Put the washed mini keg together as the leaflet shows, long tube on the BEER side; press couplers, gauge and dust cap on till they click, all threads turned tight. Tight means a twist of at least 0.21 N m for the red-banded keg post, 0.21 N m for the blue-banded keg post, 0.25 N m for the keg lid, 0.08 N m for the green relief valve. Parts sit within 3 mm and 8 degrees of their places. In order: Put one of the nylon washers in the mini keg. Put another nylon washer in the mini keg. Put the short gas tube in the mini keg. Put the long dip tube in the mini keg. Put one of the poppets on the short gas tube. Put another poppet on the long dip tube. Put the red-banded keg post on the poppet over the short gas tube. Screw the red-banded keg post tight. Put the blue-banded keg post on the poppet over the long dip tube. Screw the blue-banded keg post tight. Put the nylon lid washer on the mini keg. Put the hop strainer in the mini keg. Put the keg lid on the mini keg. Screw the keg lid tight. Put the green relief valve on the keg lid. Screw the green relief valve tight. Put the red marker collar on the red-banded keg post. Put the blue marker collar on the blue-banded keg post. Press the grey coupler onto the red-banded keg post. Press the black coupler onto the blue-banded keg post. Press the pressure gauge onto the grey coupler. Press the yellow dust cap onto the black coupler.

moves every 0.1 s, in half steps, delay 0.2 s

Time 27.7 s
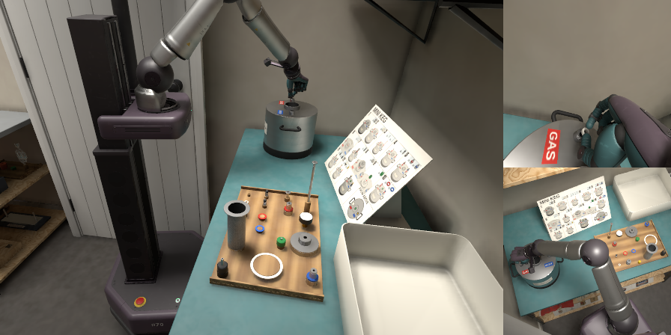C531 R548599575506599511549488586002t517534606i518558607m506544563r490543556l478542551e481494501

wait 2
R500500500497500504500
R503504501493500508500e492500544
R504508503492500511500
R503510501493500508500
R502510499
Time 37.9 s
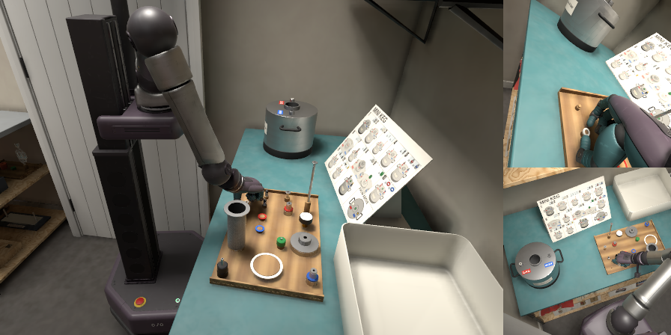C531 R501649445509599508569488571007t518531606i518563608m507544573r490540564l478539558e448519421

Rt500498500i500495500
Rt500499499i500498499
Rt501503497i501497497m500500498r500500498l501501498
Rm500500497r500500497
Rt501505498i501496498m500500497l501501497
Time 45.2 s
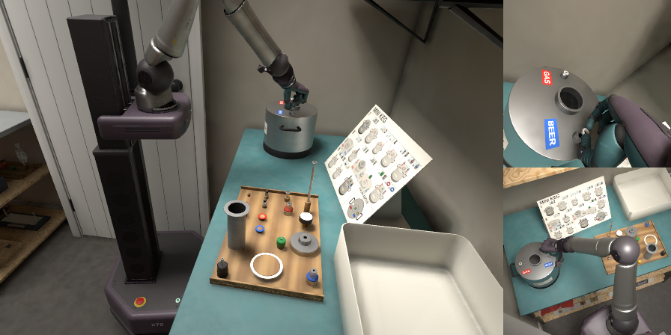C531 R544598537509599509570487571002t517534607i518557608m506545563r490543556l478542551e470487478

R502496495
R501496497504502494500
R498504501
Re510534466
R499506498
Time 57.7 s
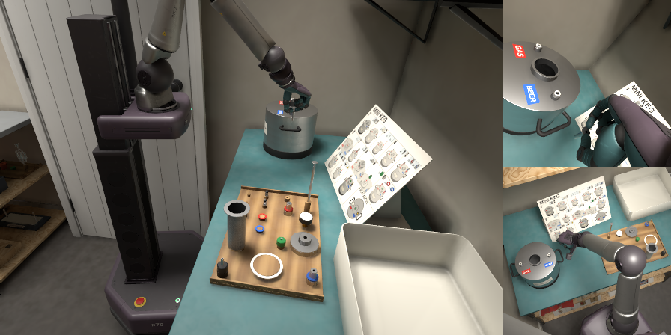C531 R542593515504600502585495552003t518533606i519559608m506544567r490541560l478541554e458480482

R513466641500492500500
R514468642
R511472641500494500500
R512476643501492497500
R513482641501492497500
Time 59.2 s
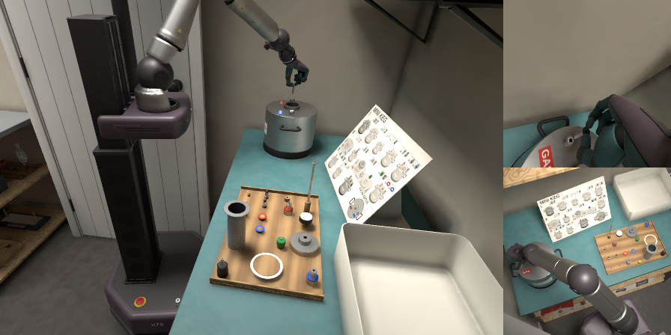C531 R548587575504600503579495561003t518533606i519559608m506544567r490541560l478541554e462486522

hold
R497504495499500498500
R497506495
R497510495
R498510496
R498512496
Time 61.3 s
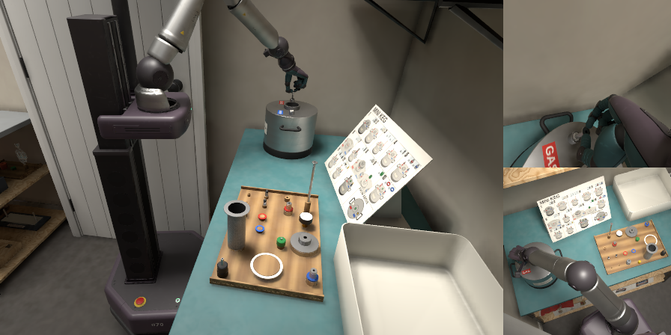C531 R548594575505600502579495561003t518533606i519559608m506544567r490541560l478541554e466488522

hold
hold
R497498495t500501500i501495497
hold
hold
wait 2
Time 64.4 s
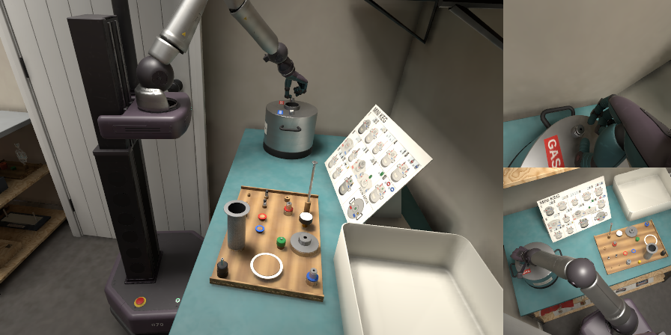C531 R548598572505600502581495558013t517527606i517567608m506543574r490540566l478539559e468489521

R499480352500536500500
R497486348500536500500
R496488346500536500500
R496490346500536500500
R498492345500536500500
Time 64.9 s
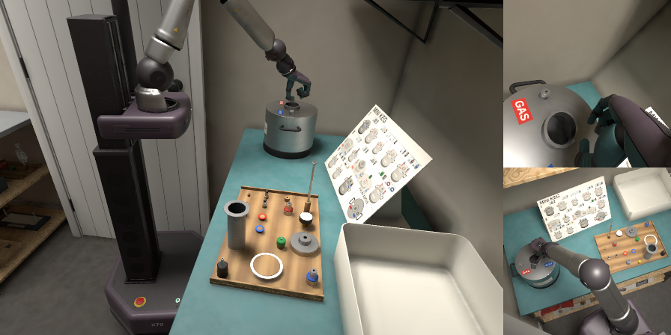C531 R548593545506600501592494539014t517526606i517567608m506543574r490540566l478539559e461482512

R498494345500538500500
R498496345500538500500
R496498346500538500500
R496498346500536500500
R496500346500536500500
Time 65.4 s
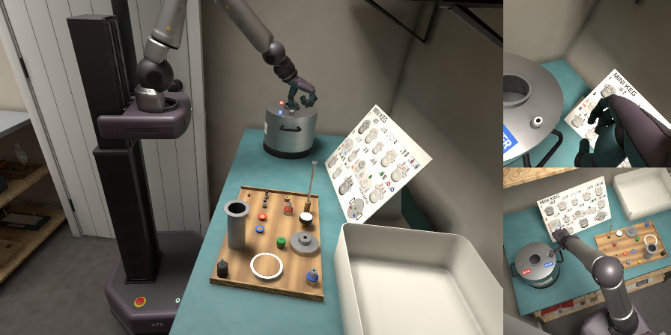C531 R549592514506600500599494514014t517526606i517567608m506543574r490540566l478539559e457479503

R498500345500536500500
R496502346500536500500
R499504347500536500500
R497506348500538500500
R497506348500538500500
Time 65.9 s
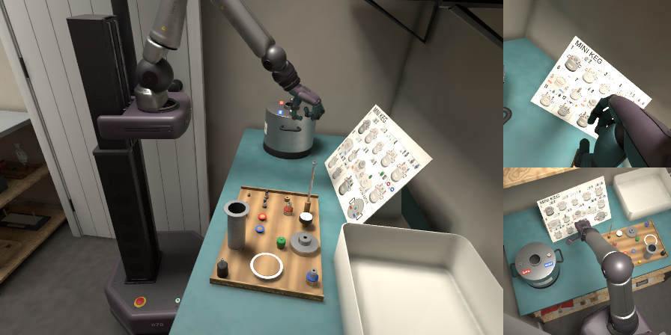C531 R549592484506600499599494489014t517526606i517567608m506543574r490540566l478539559e457478495

R497508348500538500500e530516479
R497512348500536500500
R498516354498534501500
R497520366498532501500
R496528397500526500500
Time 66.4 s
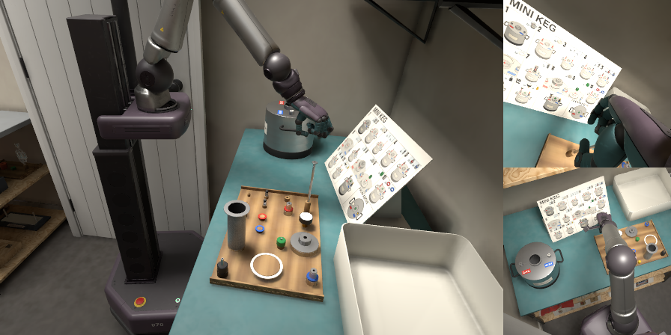C531 R549594454505600499593495464014t517526606i517567608m506543574r490540566l478539559e461481489

R497532430499520498500
R498526463
hold
hold
hold
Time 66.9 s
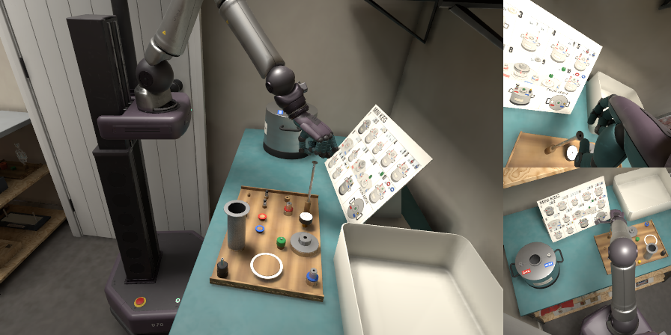C531 R549599437505600498587495451014t517526606i517567608m506543574r490540566l478539559e468485482

hold
hold
hold
R497500504
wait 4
R497512499
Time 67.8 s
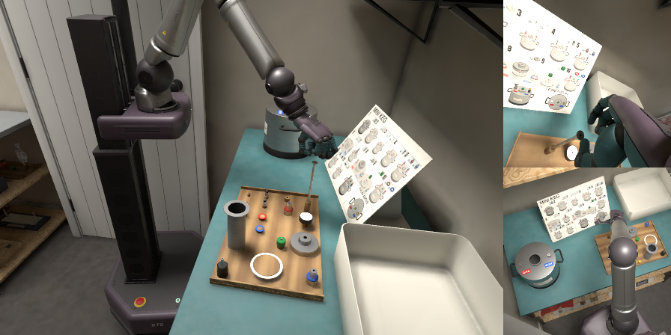C531 R548600437505600497587494450014t517526606i517567608m506543574r490540566l478539559e469486482

R497524499
R497532499
R497528499
R497518499
hold
hold
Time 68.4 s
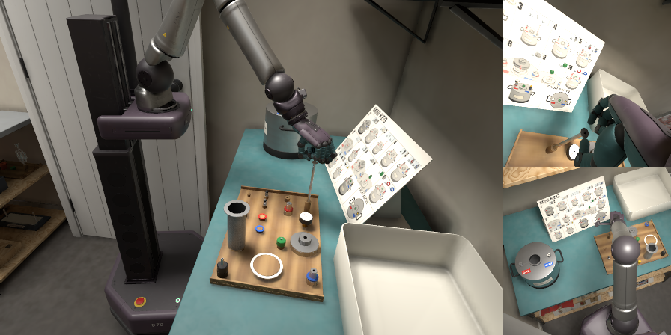C531 R548604437505600497587495450014t517526606i517567608m506543574r490540566l478539559e470487478

Rt500505500i500495500
hold
Ri500495500
Ri501495500
Rt501501500i501495500
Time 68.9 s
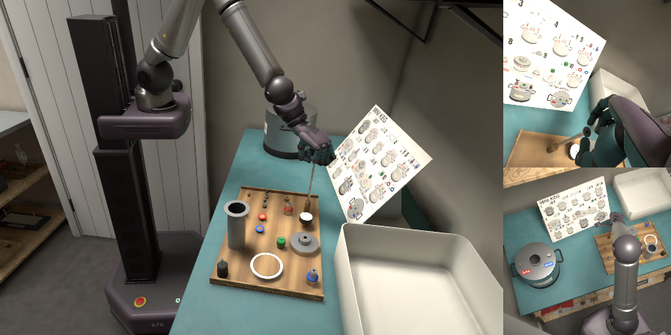C531 R548605437505600497587494450009t517529607i518564608m506543574r490540566l478539559e470488477

Rt501502500i501495500
Rt500499499i500499499
Rt500502498i500498498m500500499r500500499l501500499
Rt500504497i500496497m500500497r500500497l501500497
Rt501505498i501495498
Rt500501500i500498500m500500497r500500497
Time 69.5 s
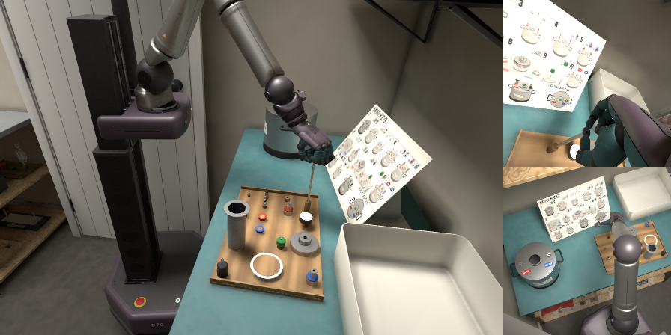C531 R548605437505600497587494450006t518531606i518559608m506543574r490540566l479539559e470488477

Ri501497499m500500497r500500497l500500498
Rm500500497
Rt500502500i501496499m500500497r500501498l500501498
hold
hold
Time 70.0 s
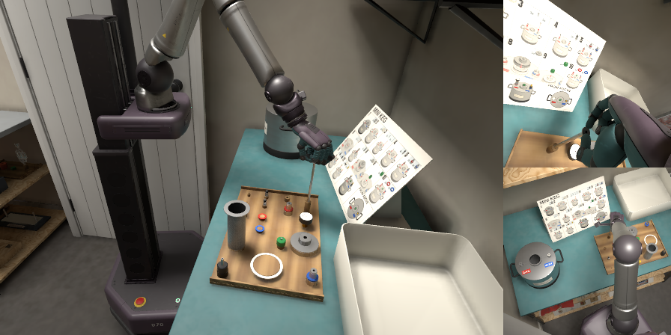C531 R548605437505600497587494450003t518533605i519559607m506543569r490540561l479539555e470488477

hold
R498480501
R498458501
R498432501
R497416499
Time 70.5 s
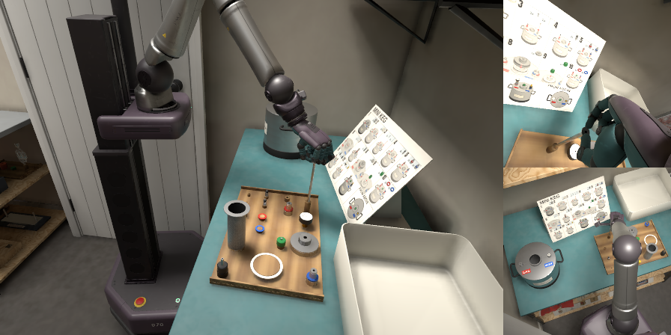C531 R548604437505600497587495451003t518533606i519558608m506543567r490541560l479540554e470488477

R498418501
R498428501
R498452501
R497474499
hold
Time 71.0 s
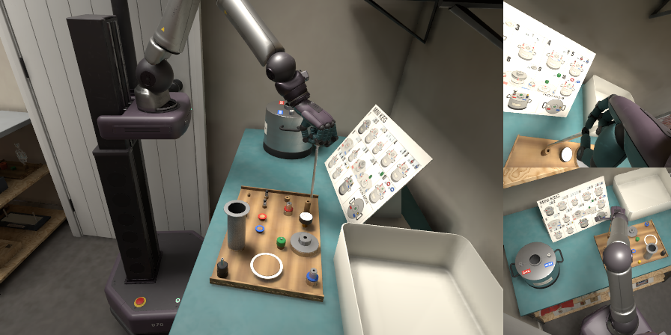C531 R548589437505600497587494450003t518533606i519558608m506543567r490541560l479540554e466483489

hold
hold
R498498501
R503494510500498500500
R511486537500490500500
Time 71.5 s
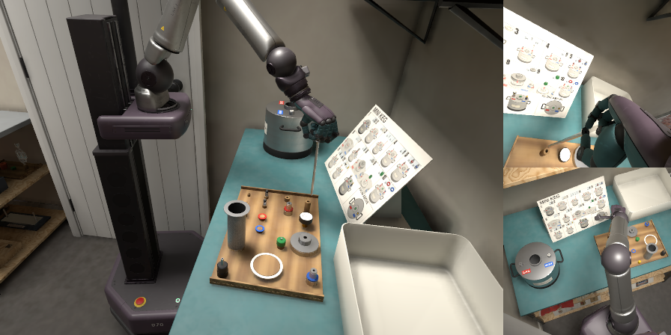C531 R548587437505600497587494450003t518533606i519558608m506543567r490541560l479540554e465482491

R526472581500480500500
R537454635500466500500e466482539
R540434685500454500500e446474540
R531414727500444500500e425466532
R512396757500438500500e406464522
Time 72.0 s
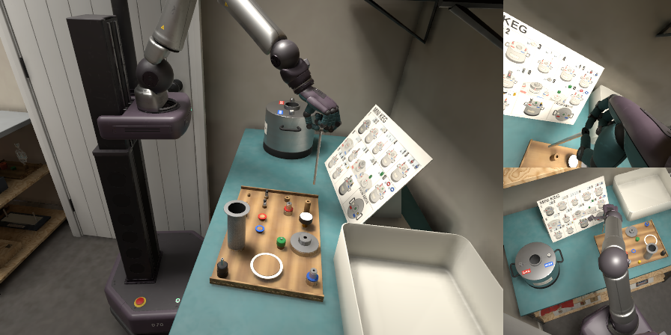C531 R553583451505600498592494461003t518533606i519558608m506543567r490541560l479540554e463481495

R490384770500434500500e397466508
R466380757500436500500e400472496
R448386726501442502500e409478487
R439398686501452502500e422484487
R441418643503462501500e438490488
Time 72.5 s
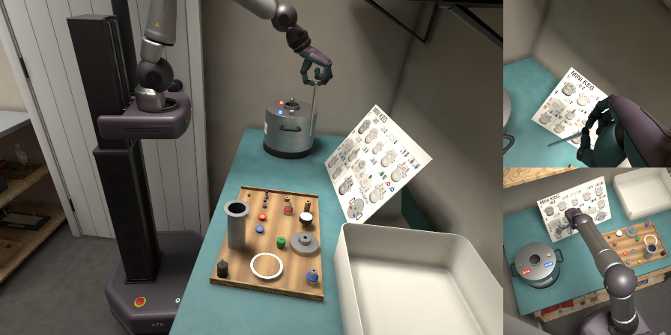C531 R553562501506600500600494502003t518533606i519558608m506543567r490541560l479540554e445475499

R455442595502474499500
R472468552
hold
hold
hold
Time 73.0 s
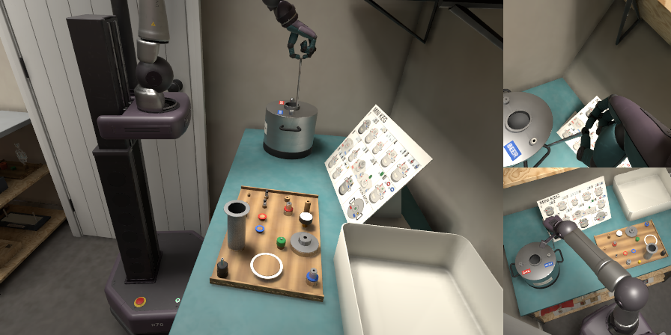C531 R544549524506600501597494523003t518533606i519558608m506543567r490541560l479540554e433472497

hold
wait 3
R497498495
hold
hold
hold
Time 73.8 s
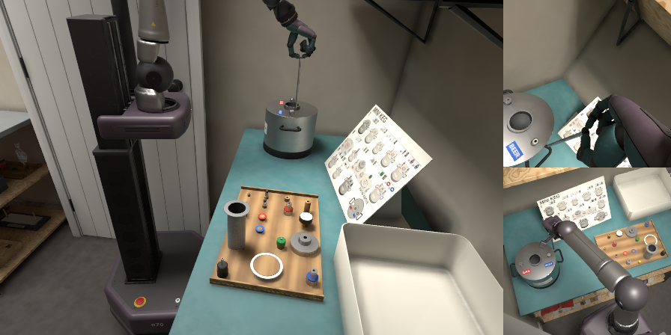C531 R544549525505600501597494524003t518533606i519558608m506543567r490541560l479540554e433472497

Ri500496497
hold
hold
R498498505500508500500
R497498512500518500500
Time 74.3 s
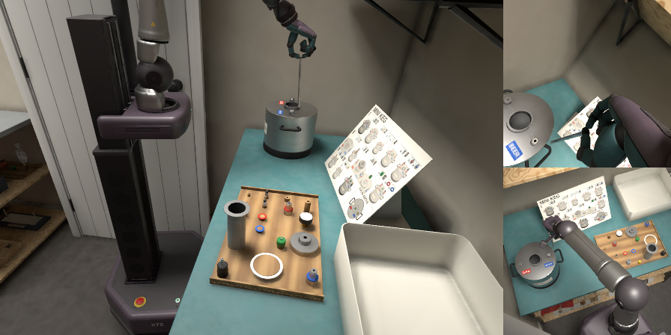C531 R544549524505600501597494524003t518533607i518558608m506543567r490541560l479540554e432472497

R495498522501530502500
R494496529501538502500
R494494534500544500500
R495494536500548500500
R496494538499548498500
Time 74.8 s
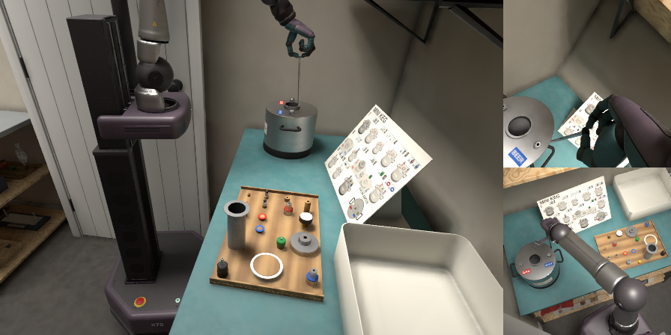C531 R543549528504600501600496508003t518533607i518558608m506543567r490541560l479540554e433472498

R496496533499546498500
R497502526499534498500
R497510517500524500500
hold
R496508502500506500500
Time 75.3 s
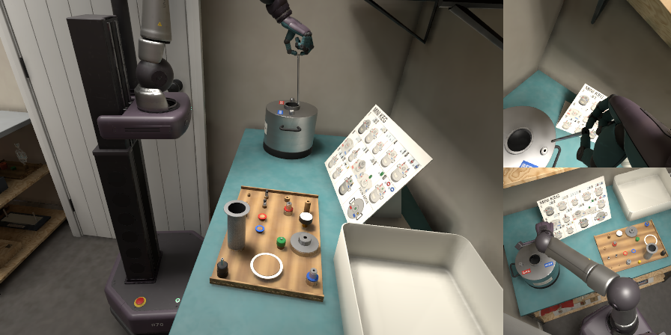C531 R543548535505600499598495479003t518533607i518558608m506543567r490541560l479540554e435473502

hold
hold
R498498496
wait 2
R498498496501500506500
R498498496502500513500
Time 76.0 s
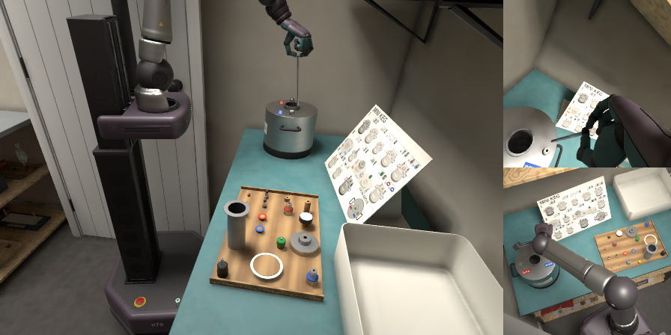C531 R543550536505600499597495475003t518533607i518558608m506543567r490541560l479540554e437473503

R500498496503500519500
R500498496503500519500
hold
hold
hold
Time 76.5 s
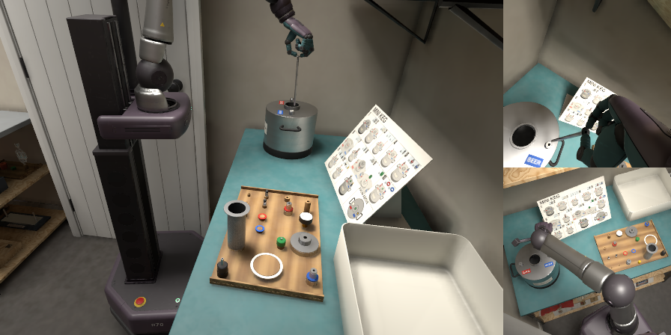C531 R543550536495600500597504475003t518533607i518558608m506543567r490541560l479540554e439474504

R496498497501500502500
hold
hold
hold
R496500497
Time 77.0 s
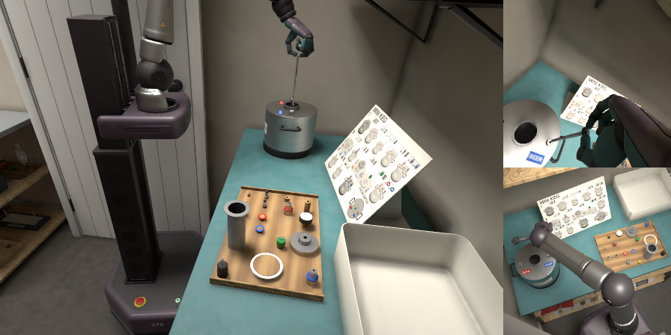C531 R543550535493600500597507475003t518533607i518558608m506543567r490541560l479540554e440474504

R496504497
R495508498
R496512497
R496514497
R496514497t499502498i501496498
R496514497
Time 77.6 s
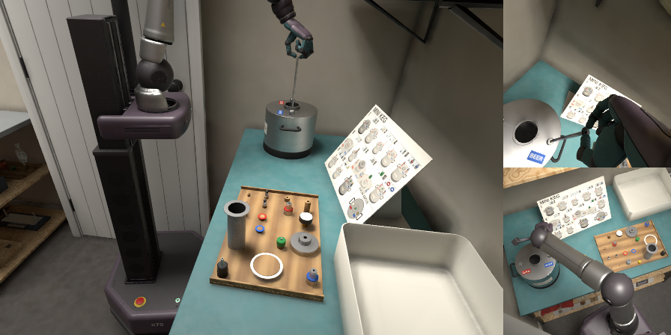C531 R542551535493600500597507475003t518533607i518558608m506543567r490541560l479540554e440474504

R496512497
R498512496
R499510498
R499508498
R497506499
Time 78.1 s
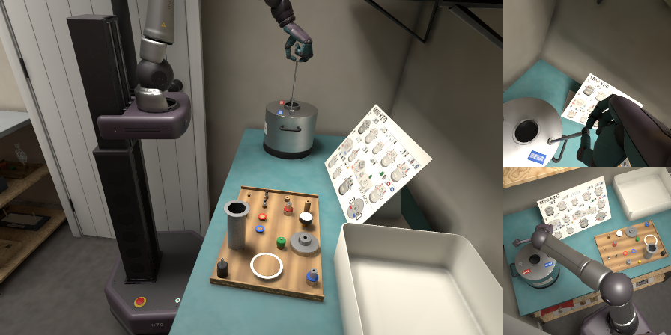C531 R542554535493600500597507475003t518533607i519558608m506543567r490541560l479540554e441474504

R496506497
R496508497
R498498496
hold
hold
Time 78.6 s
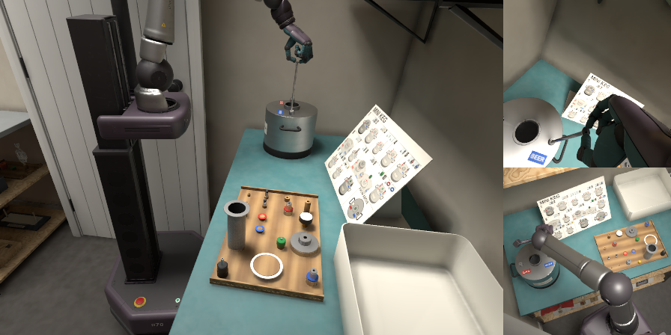C531 R543555536494600500597506475003t518533606i519558607m506543567r490541560l479540554e441474505

hold
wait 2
R496488497
R496476497
R496468497
R496466497
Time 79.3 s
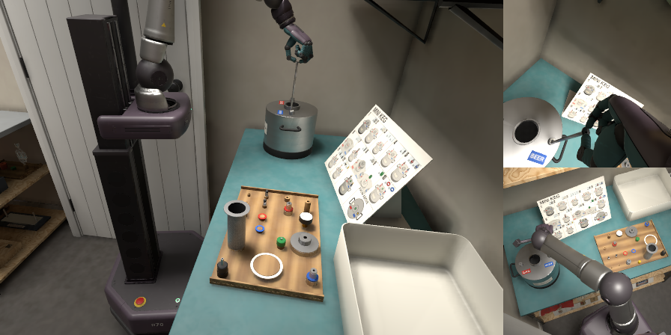C531 R543555535493600500597507475003t517533606i519558608m506543567r490541560l479540554e441474505

R496476497
hold
hold
hold
hold
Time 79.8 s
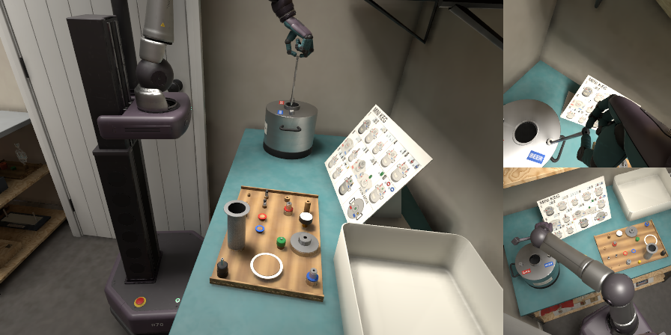C531 R542550535493600500597507475003t517533606i519558608m506543567r490541560l479540554e440474504

R498500496499500498500
R496504497498500496500
R496508497499500494500
R497510499
R497512499
R498514496
R498514496
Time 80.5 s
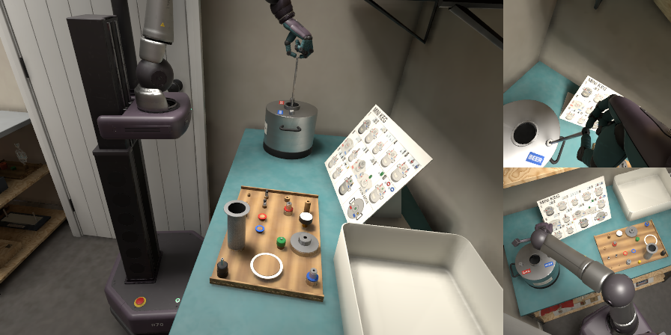C531 R542551536495600499597504475003t517533606i519558608m506543567r490541560l479540554e440474504

R498514496
R496512497
R496510497
R496508497
R498506496
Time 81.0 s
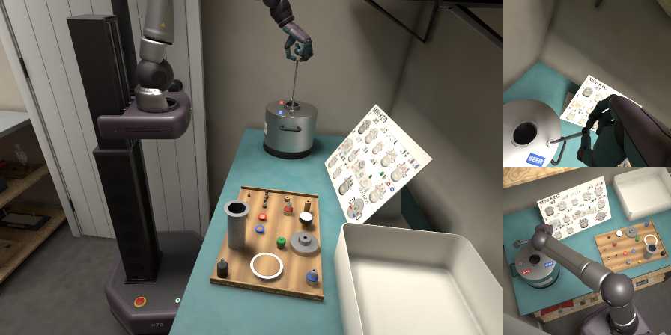C531 R542554535496600499597504475003t517533606i519558608m506543567r490541560l479540554e440474504

R499506498
R499506498
R496498497
R496498497
hold
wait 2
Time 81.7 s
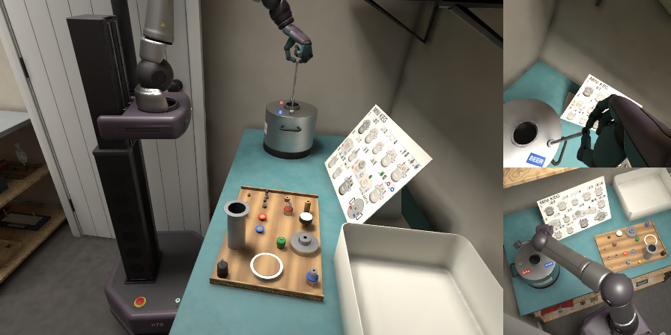C531 R542555535496600499597504475003t517533606i519558608m506543567r490541560l479540554e440474504

hold
R499488498
R498478496
R498468496
R496466497
R496474497
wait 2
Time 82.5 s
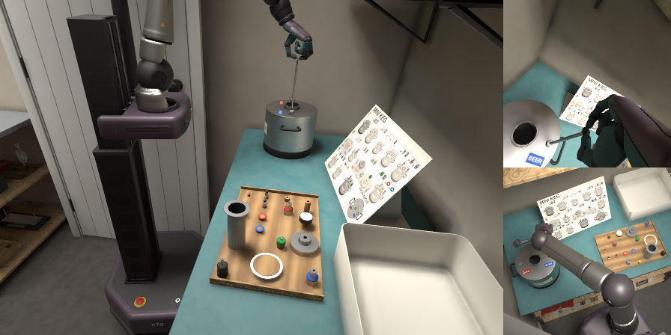C531 R542551535496600499597504475003t517533606i519558608m506543567r490541560l479540554e440474504

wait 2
R499500498
R498504496499500498500
R498508496
R498512496
R498512496
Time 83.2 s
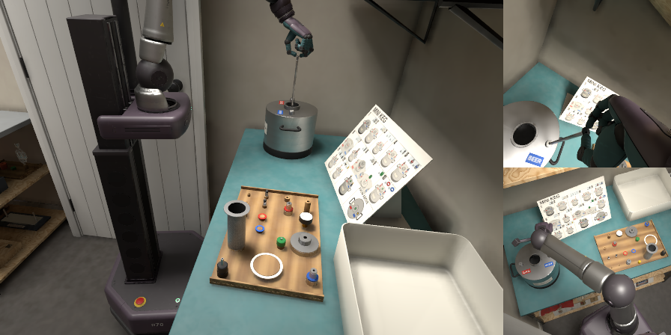C531 R542550536496600499597504475003t517533606i519558608m506543567r490541560l479540554e439474504

R499514498
R497514499
R497514499
R496512497
R498510496
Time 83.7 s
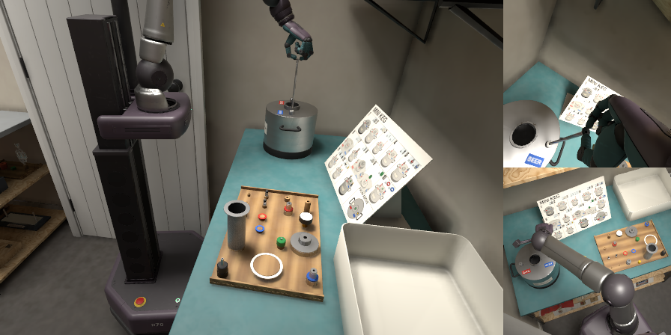C531 R543553535497600499597503475003t517533606i519558608m506543567r490541560l479540554e440474504

R498508496
R498506496
R496506497
R496506497
R496506497
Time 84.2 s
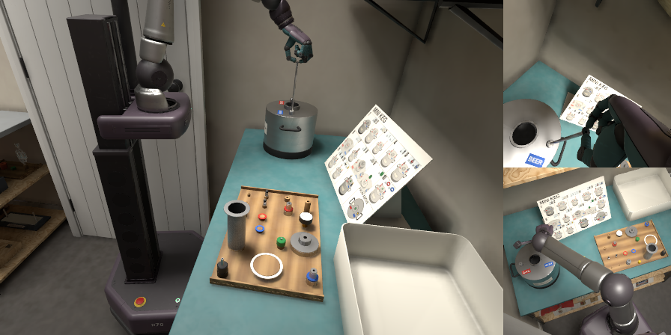C531 R543555535497600499597503475003t517533606i519558608m506543567r490541560l479540554e440474504

hold
hold
hold
hold
R497514499
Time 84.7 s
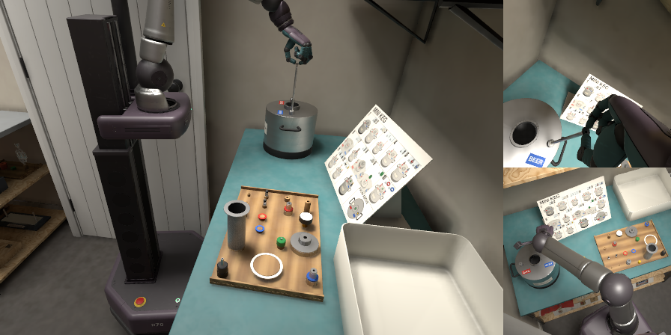C531 R543556535497600499597503475003t517533606i519558608m506543567r490541560l479540554e441474505

R497532499
R499558498
R499576498t500502498i500496499
R498590496
R496594497
R496596497
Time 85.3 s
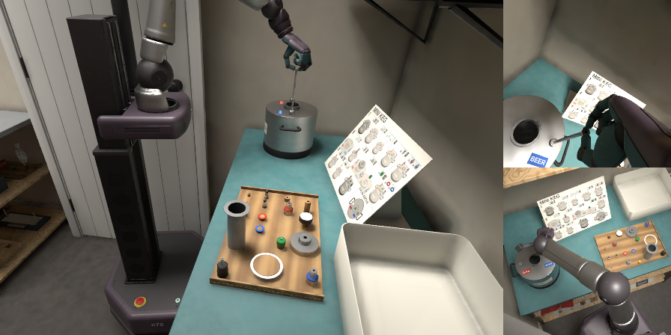C531 R543564535497600499597503475003t517533606i518558608m506543567r490541560l479540554e443475506

R496596497
R497596499
R496594497
R496584497
R496572497
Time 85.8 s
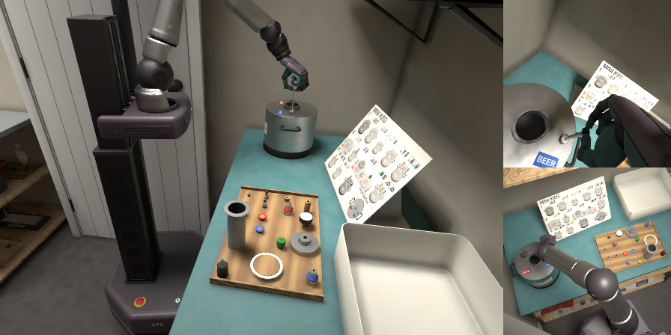C531 R543583535497600499597503475003t517533606i518558608m506543567r490541560l479540554e451478512

R497556499
R496544497
R497532499
R496522497t500502499i500497499
R497512499t500501500i500499500
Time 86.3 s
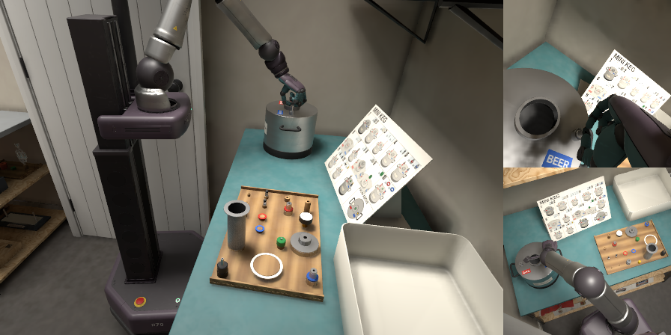C531 R543597535497600499597503475003t517533606i518558608m506543567r490541560l479540554e457483520

Rt500499500i500501500
Rt500496501i500503500
Rt500494501i499505500
Rt500495500i499508499m500500503r500500502l500500502
Rt500498499i499505500m500500505r500499504l500499504
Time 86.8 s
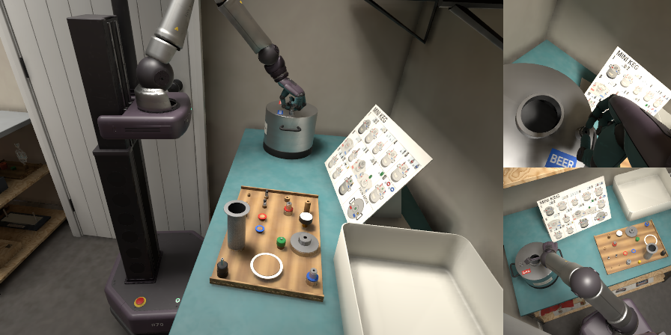C531 R543600536497600499597503475005t517532607i518559608m506543567r490541560l479540554e458484522

Rm500500506r500499505
Rr500500502
Rm500500503r500500502l500500502
hold
hold
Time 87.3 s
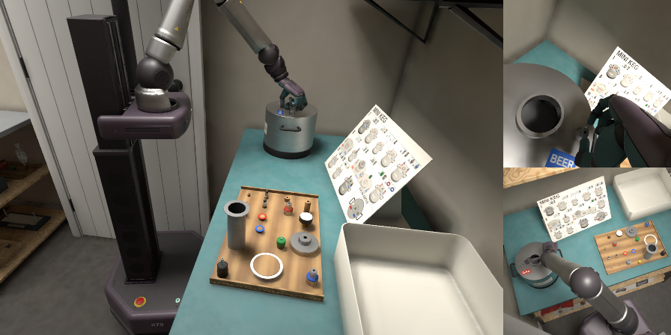C531 R543600536497600499597503475012t517528606i517566608m506543573r490540565l478539558e458484522

R493488481500498500500t500502499i500498499
R488480461499496498500t500505498i501495497m500500498r500500498l501500499
R476488429501494497500t500502500i500497499m500501500r499500500l501500500
R467508400501492497500t501505499i501495499m500500498r500501498l500500498
R462528381501490497500t500498501i500502501m500500501r500500501l500500501
R458542374501490497500t500498501
